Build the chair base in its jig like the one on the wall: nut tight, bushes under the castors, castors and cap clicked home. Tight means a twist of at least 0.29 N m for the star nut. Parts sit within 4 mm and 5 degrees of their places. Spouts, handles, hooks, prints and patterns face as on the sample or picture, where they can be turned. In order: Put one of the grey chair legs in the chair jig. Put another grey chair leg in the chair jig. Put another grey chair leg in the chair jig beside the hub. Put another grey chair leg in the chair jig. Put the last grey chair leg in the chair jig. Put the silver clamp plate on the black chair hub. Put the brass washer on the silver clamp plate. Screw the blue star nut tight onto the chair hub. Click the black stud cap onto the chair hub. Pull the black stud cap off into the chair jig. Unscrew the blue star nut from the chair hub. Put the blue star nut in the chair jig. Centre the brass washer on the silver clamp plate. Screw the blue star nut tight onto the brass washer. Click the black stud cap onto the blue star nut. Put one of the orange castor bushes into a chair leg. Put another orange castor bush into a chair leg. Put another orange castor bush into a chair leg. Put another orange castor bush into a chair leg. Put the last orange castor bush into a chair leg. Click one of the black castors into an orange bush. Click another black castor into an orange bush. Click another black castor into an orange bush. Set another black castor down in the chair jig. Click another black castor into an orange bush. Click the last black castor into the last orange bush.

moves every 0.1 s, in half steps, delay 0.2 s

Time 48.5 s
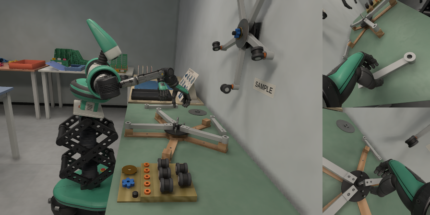C518 R532596560501600500591499542044t515517624i521576626m504576625r487577622l473579609e443562500 L507630699499600500476500597045t515483625i521423626m504424625r487423622l472421609e425602728

hold
L500500500
R500500500
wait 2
Le499488511
Le495472520
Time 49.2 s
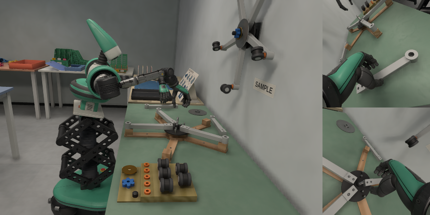C518 R532596560501600500591499542044t515517624i521576626m504576625r487577622l473579609e443562500 L508633697500600500480500598045t515483625i521423626m504424625r487423622l472421609e426603726

Le495462524
Le494458523
Le495458520
L500498500e497458518
Le498458515
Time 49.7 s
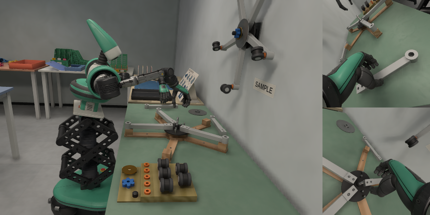C518 R532596560501600500591499542044t515517624i521576626m504576625r487577622l473579609e443562500 L508633697499600500480500598045t515483625i521423626m504424625r487423622l472421609e425596730

Le500464513
hold
hold
L500498500
hold
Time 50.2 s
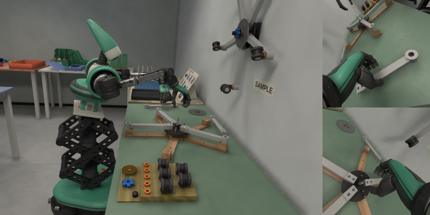C518 R532596560501600500591499542044t515517624i521576626m504576625r487577622l473579609e443562500 L508633697499600500480500598045t515483625i521423626m504424625r487423622l472421609e425587734

hold
L500512500
L499526498500498500500
L499542498
L499548498500498500500
L499542498
L499528498
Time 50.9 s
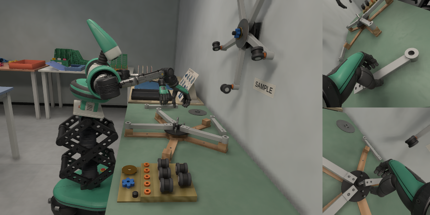C518 R532596560501600500591499542044t515517624i521576626m504576625r487577622l473579609e443562500 L508636697499600500479500598045t515483625i521423626m504424625r487423622l472421609e425589733

L498512501
L498504501
hold
hold
Lt500493500i500505500m500505500r500506499l500507500
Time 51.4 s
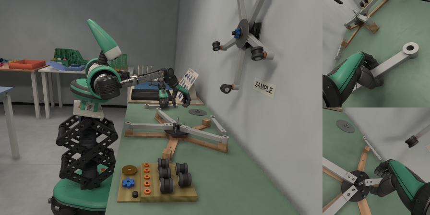C518 R532596560501600500591499542044t515517624i521576626m504576625r487577622l473579609e443562500 L508644697499600500479500598045t515483625i521423626m504424625r487423622l472421609e424592733

hold
Lt499493500i500506500m500505500r500506500l501506500
Lt499494500i500506500m500505500r500505500l501506500
L500500500t500495500i500506500m500505500r500505500l500505500
Lt500500499i500506500m500505500r500505500l500505500
Lt500495498i500502499m500501499r501500500l500504500
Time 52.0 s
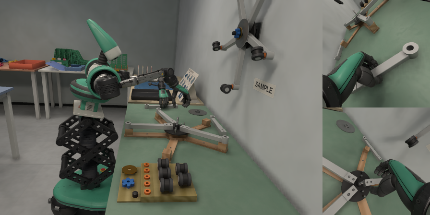C518 R532596560501600500591499542044t515517624i521576626m504576625r487577622l473579609e443562500 L508644697499600500479500598030t515475625i521430626m504430625r487430622l473429609e424592733

Lt501486497i500505499m500502499r500501500
Lt502477494i500508498m500503499r500503499
Lt502476493i500510497m500505498r500503499l500501500
Li499512496m500506498
Lt501478493
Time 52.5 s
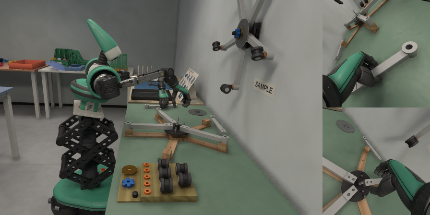C518 R532596560501600500591499542044t515517624i521576626m504576625r487577622l473579609e443562500 L508644697500600500479500598025t515473624i521433626m504432625r487433622l472434609e424592733

hold
hold
L500492500
L500480500
L500456500
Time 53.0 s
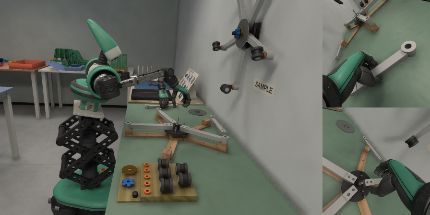C518 R532596560501600500591499542044t515517624i521576626m504576625r487577622l473579609e443562500 L508644697499600500479500598025t516473624i520433625m504433625r487433621l472434609e424592733

L500432500e500468508
L500410500
L500400500
L498398499
L498400501t500478493l501501500
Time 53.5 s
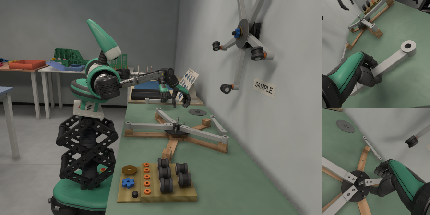C518 R532596560501600500591499542044t515517624i521576626m504576625r487577622l473579609e443562500 L508630697500600500479500598025t516473624i520433625m504433625r487433621l472434609e425587734

L498408501
L500422500e508466498
L499440498e508470498
L499460498
L499478498
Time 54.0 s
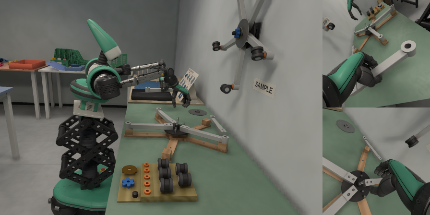C518 R532596560501600500591499542044t515517624i521576626m504576625r487577622l473579609e443562500 L508607697500600500478500598025t516473624i520433625m504433625r487433621l473434609e426578734

Lt499478493
hold
hold
B501497497
B503489487
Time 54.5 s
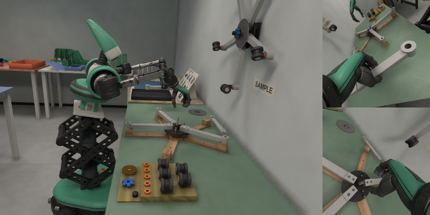C518 R532596560501600500591499542044t515517624i521576626m504576625r487577622l473579609e443562500 L508603697499600500478500598025t515473624i520433625m504433625r487433621l473434609e427576734

B505476472
B507462457
B508451445
L503496489 B510442435
B510436428
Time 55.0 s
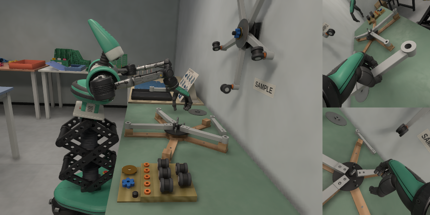C518 R532595539501600499594499533044t515517624i521576626m504576625r487577622l473579609e439562489 L520604677500600499487501599025t515473624i520433625m504433625r487433621l473434609e440576723

B511433425
B510434425
B510437428
B509442433
B509450443
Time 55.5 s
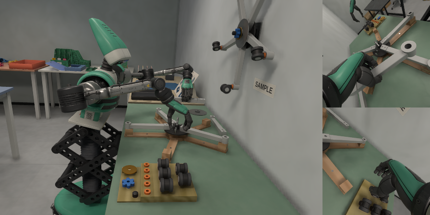C518 R522596473501600500600499508044t515517624i521576626m504576625r487577622l473579609e420562450 L546604609499600500513500599025t515473624i520433625m504433625r487433621l473434609e479576677

Lt498479494i500512497l500501500 B507461455
B505473469
B503486484
hold
hold
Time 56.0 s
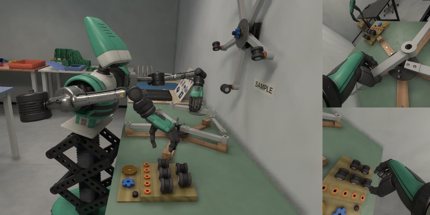C518 R506596433501600500600499492044t515517624i521576626m504576625r487577622l473579609e399562426 L552603563499600501529499596025t514473625i521433625m504433625r487433621l472434609e499576638

hold
hold
hold
L495500491500494500500
L490502488500488500500
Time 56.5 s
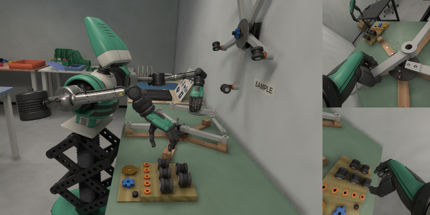C518 R506596434501600499600499491044t515517624i521576626m504576625r487577622l473579609e398562425 L552603564499600500529500596025t514473625i521433625m504433625r487433621l472434609e500576636

L483508478500476500500
L476510467500468500500
L472512460500462500500
L472512460500460500500
L474512462499460498500
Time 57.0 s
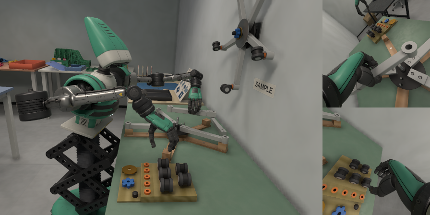C518 R506596433501600499600499491044t515517624i521576626m504576625r487577622l473579609e398562425 L549605560499600500515500599025t514473625i521433625m504433625r487433621l472434609e498577639

L474512462499460498500
L474512462500460500500e495492510
L472512462498460501500
L474510462498458501500
L475510464500458500500
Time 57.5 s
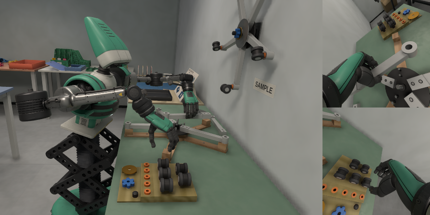C518 R506596433501600499600499491044t515517624i521576626m504576625r487577622l473579609e398562425 L541609549499600501476499597025t514473625i521433625m504433625r487433621l472434609e496577643

L475510464500460500500
L474512462500460500500
L474512462500460500500t500478493l500502500
L474512462500458500500
L474510462500458500500
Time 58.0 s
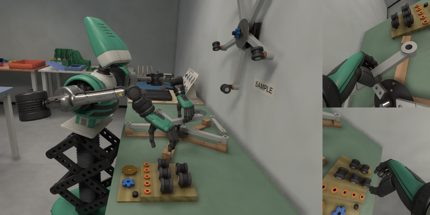C518 R506596433501600499600499491044t515517624i521576626m504576625r487577622l473579609e398562425 L535613539499600500444499583025t514473625i521433625m504433625r487433621l472434609e497576641

L474512462500460500500m500505499l500503499e521492456
L474512462500460500500
L472512462499460498500
L472514460500460500500
L472516460500460500500
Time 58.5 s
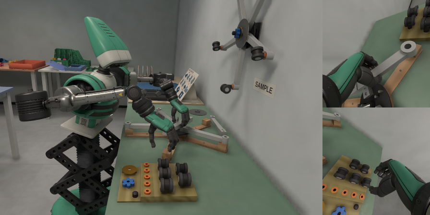C518 R506596433501600499600499491044t515517624i521576626m504576625r487577622l473579609e398562425 L528616530499600500418499557025t514473625i521433625m504433626r487433621l472436609e502575631

L475518464500464500500
L478520469500470500500
L486520479500480500500
L493518490500490500500
L497512497500496500500
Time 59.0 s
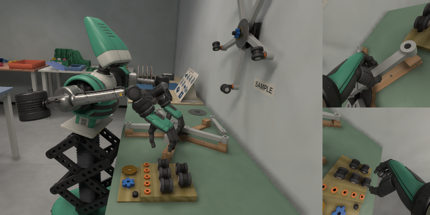C518 R506596433501600499600499491044t515517624i521576626m504576625r487577622l473579609e398562425 L522621521499600500405499530025t514473625i521433625m504433626r487433621l472437608e506577615

hold
hold
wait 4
L499498502
hold
hold
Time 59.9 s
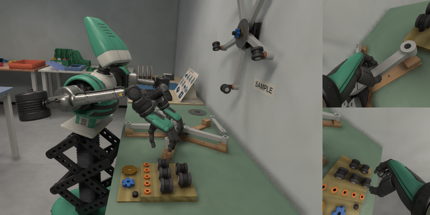C518 R506596433501600499600499491044t515517624i521576626m504576625r487577622l473579609e398562425 L521623520499600500404499527025t514473625i521433625m504433626r487433621l472437608e506578612

hold
L498498501504502499500t502479494m501506498l499500501
L498500501508502498500
L498500499508502500500e502488487
L499502498506502500500
L500506500
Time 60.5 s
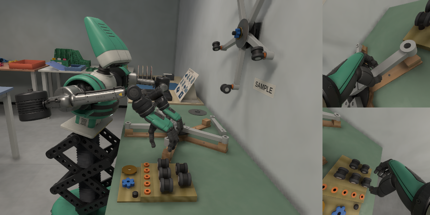C518 R506596433501600499600499491044t515517624i521576626m504576625r487577622l473579609e398562425 L521624520500600503404499528025t515473625i521433625m504433626r487433621l471437609e506578612

L499514502
L499524502
L500528500
L500528500t500479493l501500500
L500524500
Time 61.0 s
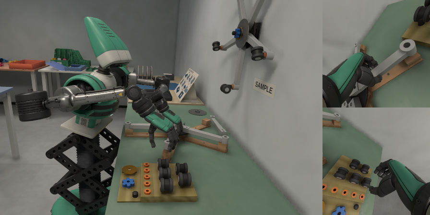C518 R506596433501600499600499491044t515517624i521576626m504576625r487577622l473579609e398562425 L521628520500600506404498529025t515473625i521433626m504433626r487433621l471437609e507578611

L500514500
hold
hold
hold
hold
hold
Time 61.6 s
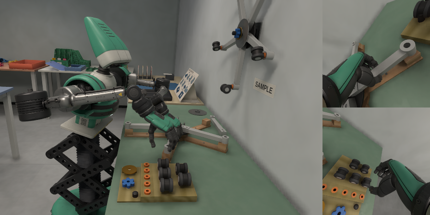C518 R505596433501600499600499491044t515517624i521576626m504576625r487577622l473579609e398562425 L521632520500600505404499529025t515473625i521433626m504433626r487433621l472437609e506580611

hold
L498498501500502500500
L496496501
L496498501500502500500
L498500501
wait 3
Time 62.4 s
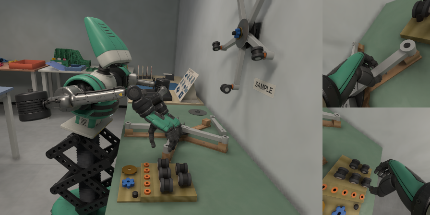C518 R506596433501600499600499491044t515517624i521576626m504576625r487577622l473579609e398562425 L520632520500600506405499530025t515473625i521433626m504433626r487433621l472437609e506580611

hold
Lm500506497r500502500l499500500
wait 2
L500500500t500489497i500506498m500503499r500501500
Lt501500500i500501500m500500501r500500499
Lt500501500i500499500m500499500r500499500l500499500
Lt500501500i500498500m500498500r500498500l500498500
Lt500501500i500498500m500497500r500497500l500497500
Lt500502500i500497500m500497500r500496500l500496500
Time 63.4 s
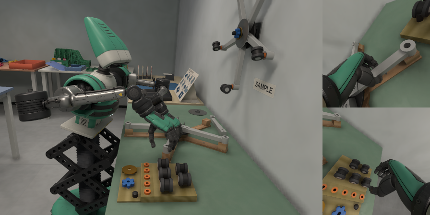C518 R506596433501600499600499491044t515517624i521576626m504576625r487577622l473579609e398562425 L520632520500600506405499530028t515475625i521432626m504432626r487432621l471437609e506580611

Lt500508500i500493500m500492500r500492500l500488500
Lm500494500l500487500
Ll501490500
Ll501496500
hold
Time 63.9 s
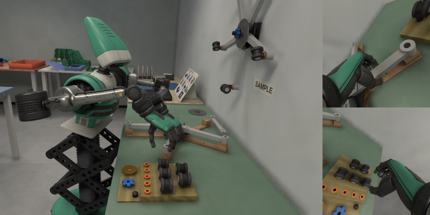C518 R506596433501600499600499491044t515517624i521576626m504576625r487577622l473579609e398562425 L520632520500600506405499530043t515482625i521424626m504424626r487424621l471423609e506581611

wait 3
L500492500
L501476502
L513460517500498500500e501476516
L537450539500496500500e497470538
L560454562498494501500e491476561
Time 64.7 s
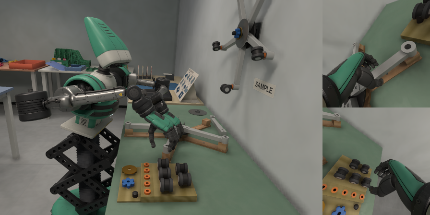C518 R506596433501600499600499491044t515517624i521576626m504576625r487577622l473579609e398562425 L521630520500600506405499530045t515483625i521424626m504424626r487423621l472421610e506580611

L573468577498492501500e485486571
L579486583498490501500e483496570
L581494585500490500500e479500564
L581500583500490500500e478500561
L579500583498490499500
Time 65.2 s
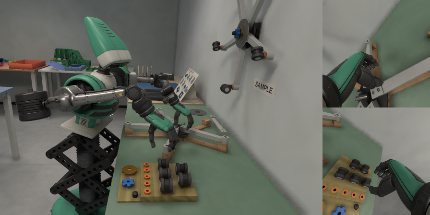C518 R506596433501600499600499491044t515517624i521576626m504576625r487577622l473579609e398562425 L537621537500600504403499523045t515483625i521424626m504424626r487423621l472421610e504575625

L579502585498490499500
L581500585498490499500
L579500583500490500500
L579500583500488500500e486496525
L579498583499488498500e489494520
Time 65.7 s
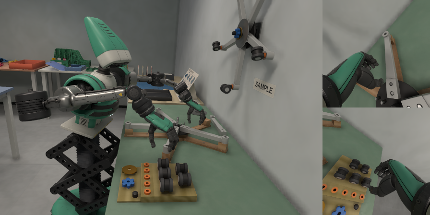C518 R506596433501600499600499491044t515517624i521576626m504576625r487577622l473579609e398562425 L558621559499600503401499515045t515483625i521424626m504424626r487423621l472421610e499576639

L581500585498490499500e490496515
L579500585498490499500
L579500583498490499500
L579502583499490498500
L581502583499490498500
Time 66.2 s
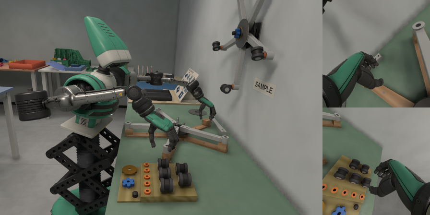C518 R506596433501600499600499491044t515517624i521576626m504576625r487577622l473579609e398562425 L579621580499600501400499506045t515483625i521424626m504424626r487423621l472421610e496575643

L578508581500490500500
L578514581499490498500
L569528571499492498500
L554542555499494498500
L532546532499496498500
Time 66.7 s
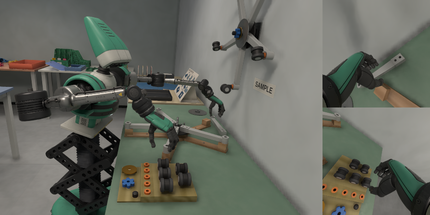C518 R506596433501600499600499491044t515517624i521576626m504576625r487577622l473579609e398562425 L600624601499600501400499497045t515483625i521424626m504424626r487423621l472421610e498577639

L515538514
L503524503e501502498
Le502498501
hold
hold
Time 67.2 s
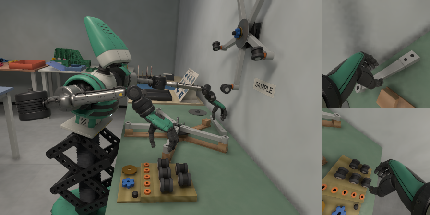C518 R506596433501600499600499491044t515517624i521576626m504576625r487577622l473579609e398562425 L606633607500600500400500495045t515483625i521424626m504424626r487423621l472421610e501580633

hold
hold
L499512498
L501528498
L501544498500498500500
L501550498
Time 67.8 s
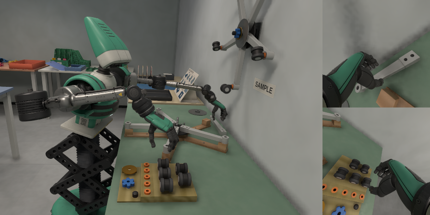C518 R505596433501600499600499491044t515517624i521576626m504576625r487577622l473579609e398562425 L606633607500600500400500495045t515483625i521424626m504424626r487423621l472421610e501580633

L499542498
L499530498
hold
L500504500
hold
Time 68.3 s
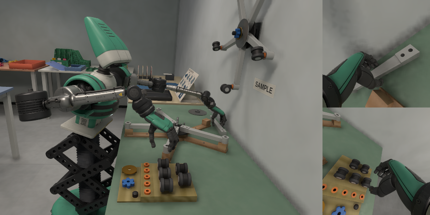C518 R506596433501600499600499491044t515517624i521576626m504576625r487577622l473579609e398562425 L606644606500600500400500494045t515483625i521424626m504424626r487423621l472421610e501584631

hold
Lt500496500i500503500m500504500r500503500l500502500
Lt500494500i500506500m500506500r500505500l500504500
Lt500494500m500506500
Lt500494500i500506500m500506500r500505500l500504500
Lt500495500i500506500m500506500r500505500l500504500
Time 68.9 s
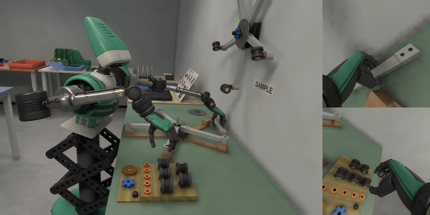C518 R506596433501600499600499491044t515517624i521576626m504576625r487577622l473579609e398562425 L606644606500600500400500494036t515479625i521428626m504428626r487427621l472423609e501585631

Lt500495500i500506500m500506500r500505500l500504500
Lt500499499i500502499m500501499r500505500l500505500
Lt500490497i500505498m500503498r500507500l500509500
Lt501482495i500508498m500504498
Lt502476493i500511497m500506498r501503499
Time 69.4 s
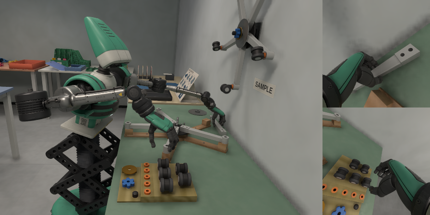C518 R506596433501600499600499491044t515517624i521576626m504576625r487577622l473579609e398562425 L606644606500600500400500494028t515476625i521433625m504433626r487434622l472430610e501585631

Lr501504499
Ll500502499
Lt501478493r500503499
Lr500503499
L500496500t500478493l501500500
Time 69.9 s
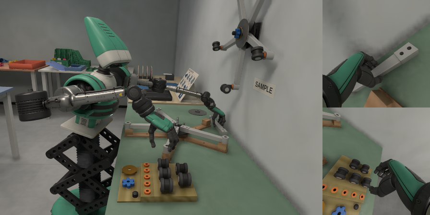C518 R506596433501600499600499491044t515517624i521576626m504576625r487577622l473579609e398562425 L606644606500600500400500494025t516474624i521434625m504434625r488435622l472437609e501585631

L498480501
L496460499498502501500
L484430494500510500500
L469410486500520500500e482464547
L450418479500530500500e473468558
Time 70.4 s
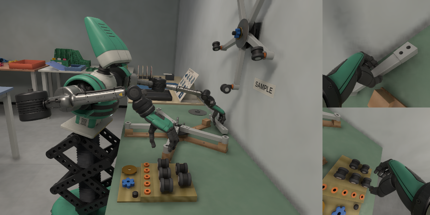C518 R506596433501600499600499491044t515517624i521576626m504576625r487577622l473579609e398562425 L605640606500600500400500495025t517474624i521433625m504434625r487435622l473436609e501584632

L438444474500538500500e467480560
L433468472500542500500
L433480472501542502500t499479494i499512497
L433486472499542502500
L433486472499544502500
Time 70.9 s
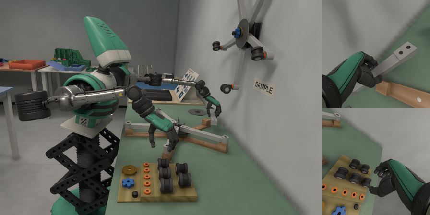C518 R506596433501600499600499491044t515517624i521576626m504576625r487577622l473579609e398562425 L592625600501600500403500524025t517474624i521433625m504434625r487435622l473436609e494578646

L434488474501544502500
L434488474500542500500
L433490472498542501500
L435490471499542502500
L440496474501538502500t498479493r501504499
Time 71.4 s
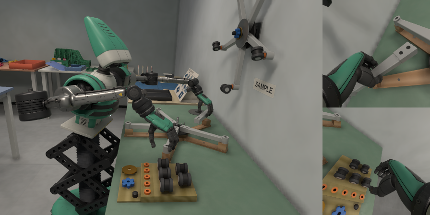C518 R506596433501600499600499491044t515517624i521576626m504576625r487577622l473579609e398562425 L577622594500600500416500554025t516474624i520433626m504434625r487435622l473436609e487578655

L448500478500534500500
L464508485498524501500
L481512491499512502500
L493510496501504502500
hold
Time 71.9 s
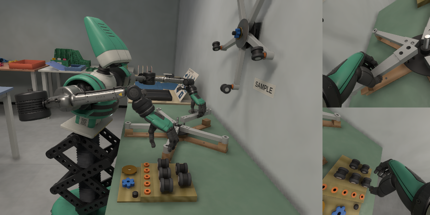C518 R505596433501600499600499491044t515517624i521576626m504576625r487577622l473579609e398562425 L563622588500600500437500578025t516474624i520433626m504434625r488435622l473436609e482579659

L498500501
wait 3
L500498500499502498500
L498500501
L496502501498504499500
L497502503
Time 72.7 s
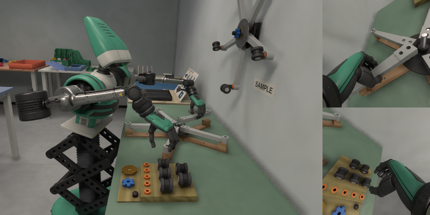C518 R506596433501600499600499491044t515517624i521576626m504576625r487577622l473579609e398562425 L562624588500600500438500579025t516474624i520433626m504434625r488435622l473436609e482579659

L499508502499502498500t497479494m501505499r500505498
L500514500e499498502
L500524500
L500526500
L498528501
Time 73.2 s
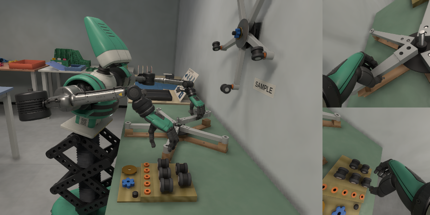C518 R506596433501600499600499491044t515517624i521576626m504576625r487577622l473579609e398562425 L562626588501600499440501580025t515474624i520434625m504434626r487435622l473436609e481580660

L498524501
L500514500
hold
hold
hold
